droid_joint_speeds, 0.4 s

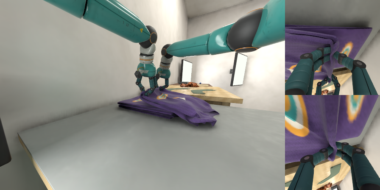R joints 105 52 -64 50 73 -69 -22, 780 -288 99, 47 -3 -88, 63 71 31, 1, tips 0 -6 142, 12 11 146, -12 12 146. L joints 129 12 -93 48 -88 67 111, 643 -152 101, 40 -9 -91, 67 71 22, 3, tips 0 10 143, 12 -10 144, -12 -10 145. Torso joints 387. Base. Head -14 10. Camera 186 -23 168, 96 -24 -17, -24 -97 0

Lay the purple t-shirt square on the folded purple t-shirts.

[0.00, -0.12, 0.01, -0.13, -0.07, 0.18, -0.04, 1.00, 0.000, 0.000, 0.000, 0.000, 0.000, 0.000, 0.000, 0.000, 0.000, -0.01, -0.04, -0.05, -0.14, -0.04, 0.02, -0.04, 1.00, 0.000, 0.000, 0.000, 0.000, 0.000, 0.000, 0.000, 0.000, 0.000, 0.000, 0.000, 0.000, 0.000, 0.00, 0.00]
